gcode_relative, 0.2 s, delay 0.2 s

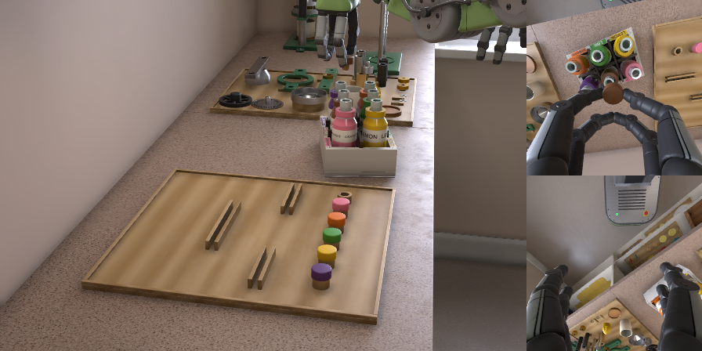R 356 -157 219, 0 0 -100, 0 100 0, 126, tips 18 -74 147, 18 74 147, -18 74 147, -18 -74 147. L 558 120 210, 0 0 -100, -44 90 0, 20, tips 19 16 145, 18 -20 146, -18 -4 140, -18 4 140. Base. Camera -437 1155 591, 70 -60 -40, -65 -76 0

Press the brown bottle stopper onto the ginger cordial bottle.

T2 G91 G1 X-0.6 Y-0.2 Z-8.5 A0.0 B0.0 C0.0 S5.7
